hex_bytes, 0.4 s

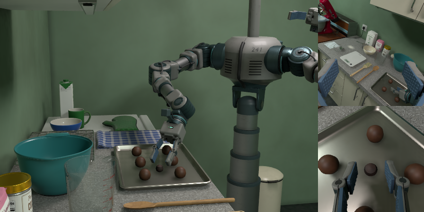R 11 421 1172, -36 62 -70, -89 0 45, 44. L 451 -22 1206, -68 7 -73, -72 -21 66, 96. Base. Camera 463, 0 21 98, 100 -1 0

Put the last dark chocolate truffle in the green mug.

79D7FF8D18008008008A3800800800800800800000800800800
